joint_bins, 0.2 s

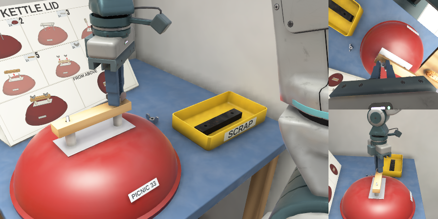R joints -10 13 -20 117 6 51 -48, 471 -54 149, 0 0 -100, -57 82 1, 14. Torso joints 451. Base. Camera 50 234 408, 62 -61 -49, -70 -72 2

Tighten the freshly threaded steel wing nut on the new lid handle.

118 129 117 128 131 128 208 0 128 128 128 128
